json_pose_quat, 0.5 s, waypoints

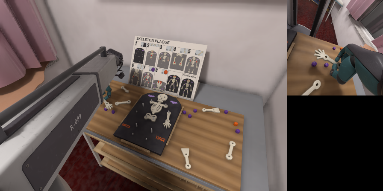R 437 450 830, 1 -3 -100, -99 15 -2, 0, tips 18 37 103, 19 59 104, 7 33 75, -8 29 68, -17 31 60. Base. Camera 194 -149 1382, 49 57 -66, 72 -69 -6
{"arm": {"position": [0.437, 0.450, 0.830], "rotation": [0.006, 0.651, -0.759, 0.015], "gripper": 0.000, "thumb": [0.018, 0.037, 0.103], "index": [0.019, 0.059, 0.104], "middle": [0.007, 0.033, 0.075], "ring": [-0.008, 0.029, 0.068], "little": [-0.017, 0.031, 0.060]}, "base": [0.000, 0.000, 0.000]}

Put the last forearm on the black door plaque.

{"arm": {"position": [0.497, 0.380, 0.830], "rotation": [0.015, 0.385, -0.923, 0.023], "thumb": [0.018, 0.041, 0.102], "index": [0.019, 0.056, 0.102], "ring": [-0.008, 0.029, 0.067], "little": [-0.016, 0.031, 0.061]}}
